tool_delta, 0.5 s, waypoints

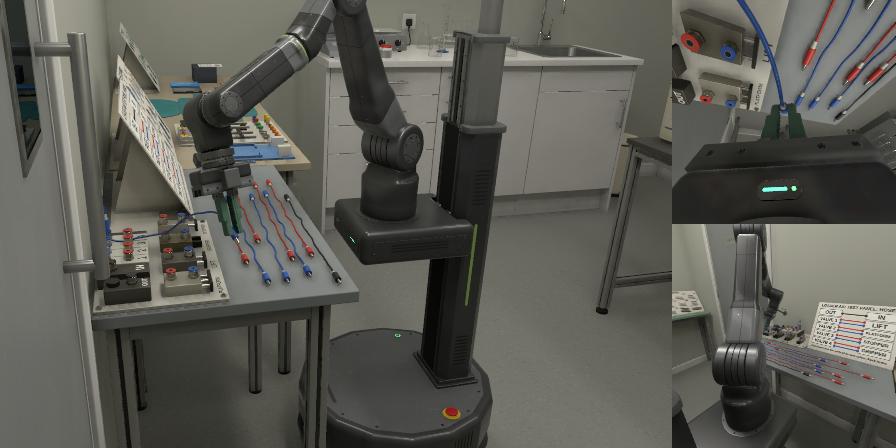R -182 493 1176, 23 93 -27, 77 -1 64, 11. Base. Camera 590, 1 38 93, 100 -4 0

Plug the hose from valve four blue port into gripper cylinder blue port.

R542501430500569486489 B500500500
